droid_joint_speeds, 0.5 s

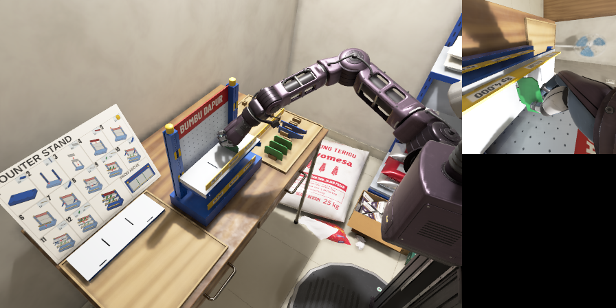R joints 107 37 -116 93 87 -30 -46, 619 -88 191, 68 -16 -71, 3 98 -20, 0, tips 13 32 104, 18 44 106, 3 43 105, -11 41 103, -23 40 92. Torso joints 571. Base. Camera 291 555 873, 30 -63 -72, -90 -44 0

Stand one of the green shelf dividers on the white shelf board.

[-0.04, 0.03, 0.05, -0.04, 0.17, -0.02, -0.13, 1.00, 0.000, 0.000, 0.000, 0.000, 0.000, 0.000, 0.000, 0.000, 0.000, 0.000, 0.000, 0.000, 0.000, 0.000, 0.000, 0.000, 0.000, 0.000, 0.000]
